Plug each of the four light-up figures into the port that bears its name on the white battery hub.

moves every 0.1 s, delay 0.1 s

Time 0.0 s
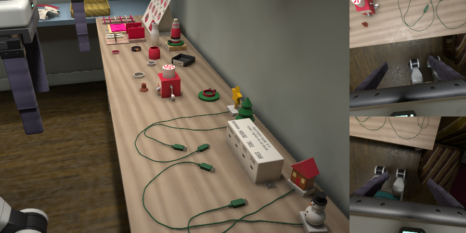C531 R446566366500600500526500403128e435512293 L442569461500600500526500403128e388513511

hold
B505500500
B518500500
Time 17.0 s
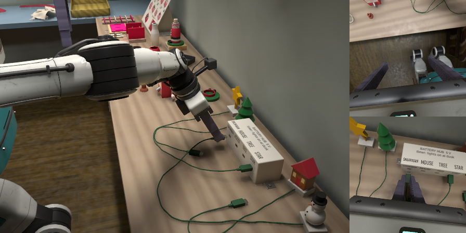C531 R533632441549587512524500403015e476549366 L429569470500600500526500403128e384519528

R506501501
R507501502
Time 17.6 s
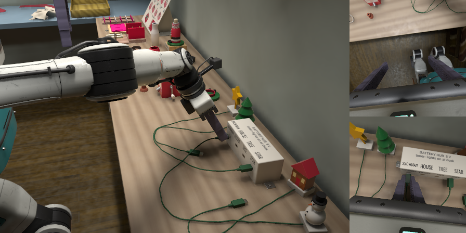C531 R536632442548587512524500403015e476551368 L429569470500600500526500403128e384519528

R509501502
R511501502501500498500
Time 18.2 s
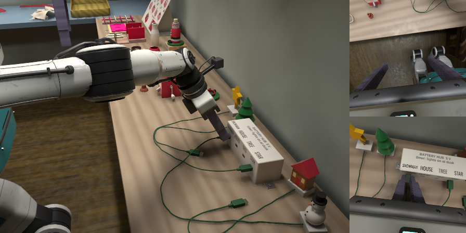C531 R537632442549587511524499403015e475552370 L428569470500600500526500403128e384519528

R506501501501500498500
R499501499501500500500
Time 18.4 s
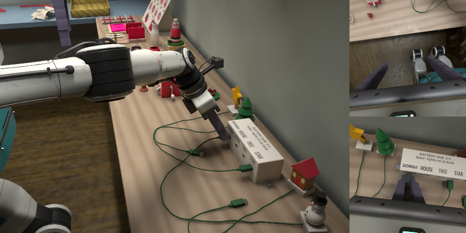C531 R537632442549587511524499403015e475552370 L428569470500600500526500403128e384519528

R498500499
hold
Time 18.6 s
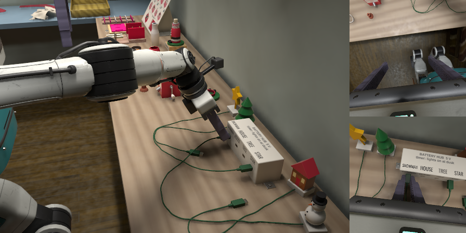C531 R537632442549587512524500403015e475551369 L429570470500600500526500403128e384519528

hold
R498500499500500500517
hold
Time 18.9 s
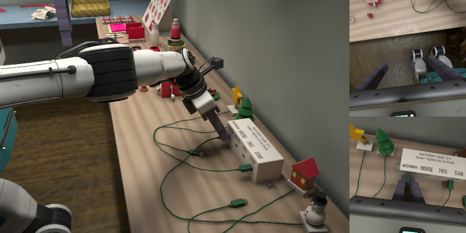C531 R537632442549586512524500403015e476551368 L429569470500600500526500403128e384519528

hold
hold
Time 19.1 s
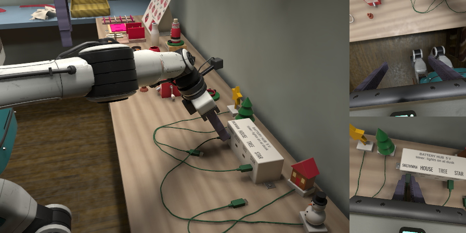C531 R537632442549586513524500403015e476551368 L429569470500600500526500403128e384519528

hold
R500500500
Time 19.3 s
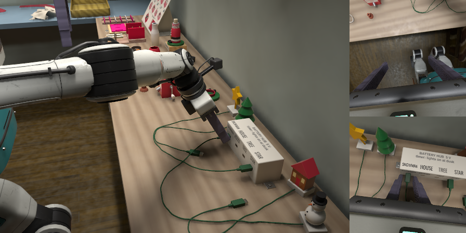C531 R537632442549586512524500403032e476551368 L429569470500600500526500403128e384519528

R499499500
R495493499
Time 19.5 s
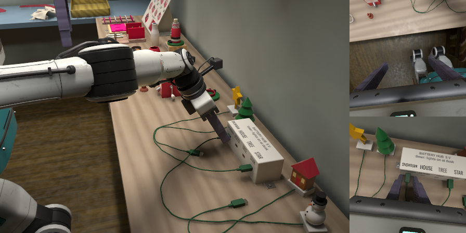C531 R537632442549586512524500403032e476551368 L429569470500600500526500403128e384519528

R490487497500502500500
R483485496500507501500
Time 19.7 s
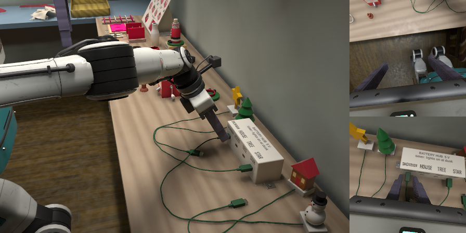C531 R535630441549586512524500403032e476550367 L429569470500600500526500403128e384519528

R479485494500512501500
R477490493500515500500
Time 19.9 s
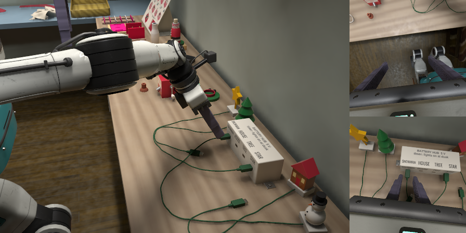C531 R531627440549587509517500401032e476547366 L429569470500600500526500403128e384519528

R477495493499516500500
R478499494499516500500
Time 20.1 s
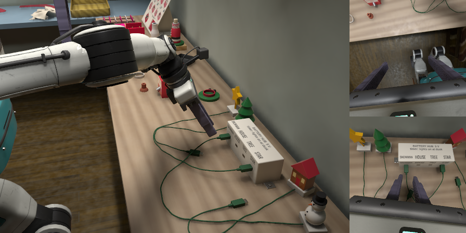C531 R526625439550586503505500400032e476544366 L429569470500600500526500403128e384519528

R478500494500516500500
R477502493500515500500e495494511
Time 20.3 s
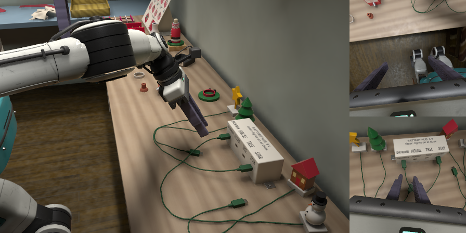C531 R521624437550586497493500400032e475543369 L429569470500600500526500403128e384519528

R477503494500513501500e496497510
R480503495500510501500
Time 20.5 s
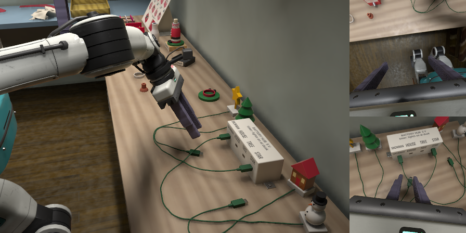C531 R516625436550586491482500402032e474541371 L429569470500600500526500403128e384519528

R484503496500507500500
R491501498500504500500
